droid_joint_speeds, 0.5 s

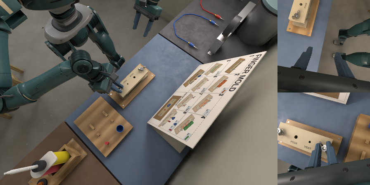R joints 50 49 -59 120 -129 79 37, 464 -156 101, 42 20 -88, 42 -91 0, 14. L joints 81 58 -87 120 -79 64 -37, 375 121 149, -5 -49 -87, -100 10 0, 56. Torso joints 452. Base. Camera 674 -281 672, -22 26 -94, 80 59 -2

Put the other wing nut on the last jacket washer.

[-0.03, 0.00, -0.01, -0.01, -0.03, -0.03, 0.00, 0.93, 0.00, 0.00, 0.00, 0.00, 0.00, 0.00, 0.00, 0.49, 0.000, 0.000, 0.000, 0.000]
